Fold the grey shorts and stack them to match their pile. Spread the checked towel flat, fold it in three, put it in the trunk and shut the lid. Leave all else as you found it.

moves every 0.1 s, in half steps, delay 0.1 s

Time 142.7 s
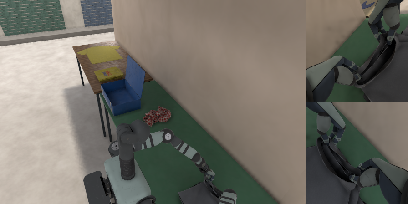C537 R615815409471595509575517564000t516534604i519547606m503546604r489540603e575730338 L602815436492597478405486472000t508462602i518455605m502451606r489459603e524726457

hold
hold
R500502500 L500502504
R504508502 L502508505
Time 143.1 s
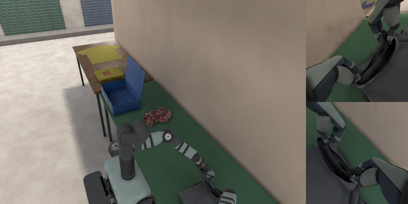C537 R615815409471595509575517564000t516534604i519547606m503546604r489540603e575731338 L602815436492597478405486472000t508462602i518455605m502451606r489459603e524726457

R504516504 L504514509
R506520505 L508520511
R508522506 L508522511
R508522506 L506522510
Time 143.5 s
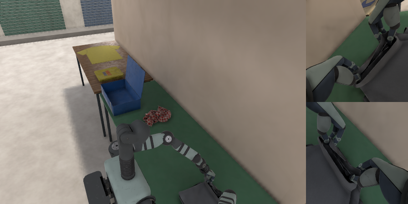C537 R617818410471595509575517563000t516534604i519547606m503546604r489540603e575733340 L604819437492597478405486472000t508462602i518455605m502451606r489459603e525730456

R506518505 L506516510
R503512504 L503510508
R499506502 L499504506
hold
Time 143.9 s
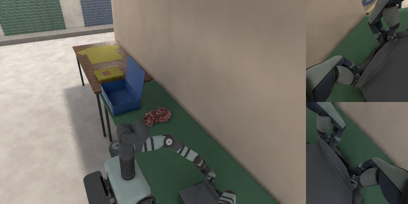C537 R619822411471595509575517563000t516534604i519547606m503546604r489540603e575736344 L605822438492597478405486472000t508462602i518455605m502451606r489459603e526734455

R498498499
hold
Ri497480491
Rt500521490i497484493m501494497r500501500 Lt507483492i499512494m502508496r500499500
R498500499501500498500t498508497i498493497m500498499r500505500 L497498505501500498500t505496499i500504498m501504498r500496500
Rt498497501i501500499m500502501r501505499 Lt505507502i500497500m501500499r501494500
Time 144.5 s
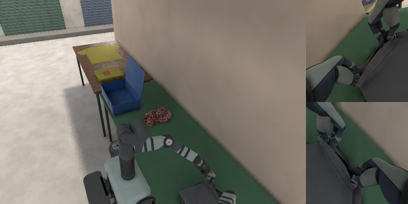C537 R619822411471595509575517564000t515534604i517548606m503546604r489540603e575736344 L605822438492597478405486472000t508462602i518455605m503451606r489458603e526734454

R499498497501500498500t498497501m500501501r500506500 L497498505501500498500t505508502i500498500m500502499r501494500
R500498500501500498500t497493500i502502498m500504500r500507500 L498498504502500496500t504511502i499495500m500498500r500493500
R499498502502500496500t497497500i501499499m500501500r500503500 L499498502t502507501i500498500m500499500r500497500
R500498504t497494500i500503499m500504500r500505500 L501498503502500496500t501509500i500496500m500496500r500495500
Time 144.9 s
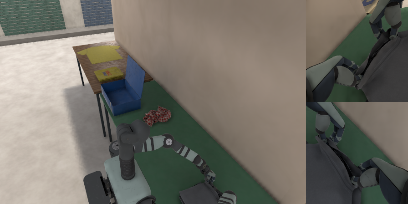C537 R620823411472596510576515564008t514529605i518550605m503550605r490548602e575737343 L606823439494598479405488472008t513471605i517450605m503451605r490450602e526734455

R501498503502500496500t498496500i500502500m500501500r500503500 L501498503t501505500i500499500m500499500r500498500
R503498504t498492499i499506499m500504500r500506500 L501498503501500498500t500507500i500496500m500496500r500496500
R504498502t499496499i499502500m500501500r500502500 L503498504501500498500t500504500i500498500
R503498504499500497500t499494499i499504500m500504500r500504500 L503500504502500496500t499507500i500495500m500494500r500495500
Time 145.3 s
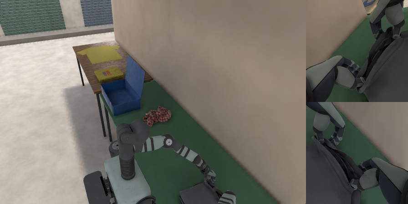C537 R621823412474596511576513564017t512524604i518554604m503553605r490553602e575737344 L607822440496598480405490472018t514478605i518447605m503447605r490447602e526735454

R504498504500500496500t500495500i500502501m500504500r500503500 L504498504t499503500i500498500m500497500r500498500
R504498504502500496500t500492500i500505501m500507500r500506500 L504498504502500496500t499506499i500495500m500495500r500495500
R505498503502500496500t500495500i500503501m500504500r500504500 L504498504t499503499i500498500m500498500r500498500
R507498504503500495500t500493500i500505500m500505500r500506500 L504498504501502494500t499506499i500495500m500495500r500495500
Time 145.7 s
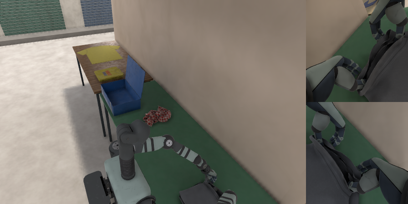C537 R622823413476596511576511564026t512518604i518557605m503557605r490557602e575737344 L609822440497598481404492472026t514482604i518443605m503443605r489443602e526736454

R509494504504500493500t500496500i500502500m500502500r500503500 L508494506502500492500t499503500i500497500m500497500
R512486508505500489500t500494500i500505500m500505500r500505500 L510486512505500489500t499506500i500494500m500494500r500494500
R515478510506500487500t500497500i500503500m500503500r500502500 L513480511506500487500t499503500i500497500m500497500r500497500
R511476505505500489500t500495500i500506500m500505500r500505500 L509476509506500487500t499506500i500495500m500495500r500495500
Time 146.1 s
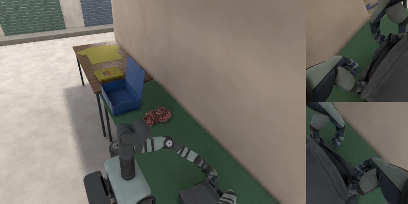C537 R625821414482597514577504564039t512511604i518562606m503563605r490563602e575737344 L612821442504599484404499472039t513488604i518437605m503437605r489437603e526735454

R504476500504498491500t501498500i500502500m500502500r500502500 L502476505504500491500t499503500i500497500m500498500r500497500
R501474498504500491500i500504500m500504500r500504500 L497474505504500493500t499504500i500496500m500496500r500496500
R499474497504500493500t500502501 L496474504503500495500
R499474497503500495500t500501501m500503500r500503500 L495472506503500495500i500498500r500498500
